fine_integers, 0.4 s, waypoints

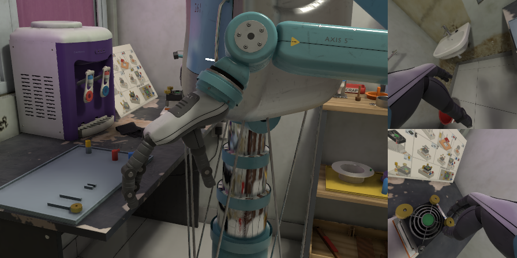R -117 -638 842, -1 0 -100, -18 -98 0, 25, tips 15 26 124, 24 67 125, 6 67 125. L 350 340 921, 0 0 -100, -100 0 0, 96, tips 15 12 123, 21 -106 124, 4 -106 125. Base. Camera 533 788 1163, -41 -86 -31, -90 43 2
-11731,-63834,84185,-31270,2885,126,2548,1460,2632,12400,2406,6680,12528,622,6679,12501,35027,34032,92123,22212,-22214,2,9600,1518,1196,12310,2121,-10564,12425,411,-10617,12530,0,0,0

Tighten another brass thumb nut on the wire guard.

-11901,-63896,84171,-29500,-10753,12,2558,1461,2664,12398,2398,6684,12530,638,6687,12550,35028,34004,92127,22214,-22215,-1,9600,1518,1195,12311,2121,-10562,12426,411,-10615,12531,-5,-7,-1
